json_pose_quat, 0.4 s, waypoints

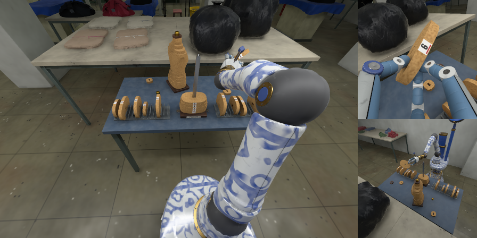R 667 -228 311, 82 -55 -13, -48 -56 -68, 10, tips 0 -22 147, 2 6 145, -8 6 143. Base. Head -7 49. Camera 18 142 645, 66 -8 -75, -12 -99 0
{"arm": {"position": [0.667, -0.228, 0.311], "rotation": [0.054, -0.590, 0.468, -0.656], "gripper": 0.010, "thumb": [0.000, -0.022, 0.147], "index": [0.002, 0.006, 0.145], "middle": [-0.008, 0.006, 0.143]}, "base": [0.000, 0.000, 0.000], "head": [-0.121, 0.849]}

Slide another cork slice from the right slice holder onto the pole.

{"arm": {"position": [0.623, -0.113, 0.389], "rotation": [0.166, -0.415, 0.566, -0.693], "gripper": 0.000, "thumb": [0.000, -0.001, 0.137], "index": [-0.013, -0.012, 0.130], "middle": [0.008, -0.004, 0.132]}, "head": [-0.119, 0.850]}
